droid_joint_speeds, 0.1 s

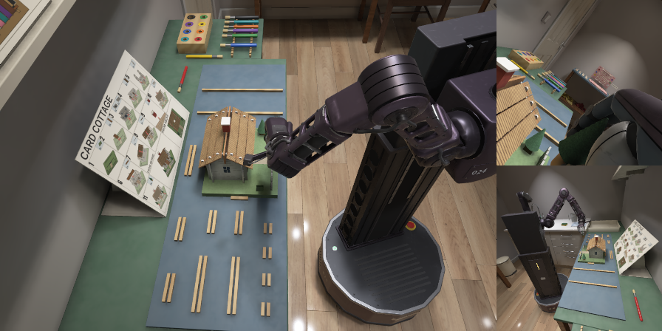R joints -12 146 -98 120 117 -56 151, -131 -476 185, -45 4 -89, -85 27 44, 21, tips 12 21 104, 20 55 106, 5 55 105, -8 36 47, -18 35 42. Torso joints 615. Base. Camera 453 -671 877, -59 13 -80, 28 96 -5

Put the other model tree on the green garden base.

[0.04, -0.14, 0.10, -0.30, 0.33, -0.31, -0.11, 0.92, 0.000, 0.000, 0.000, 0.000, 0.000, 0.000, 0.000, 0.000, 0.000, 0.000, 0.000, 0.000, 0.000, 0.000, 0.000, 0.000, 0.000, 0.000, 0.00]
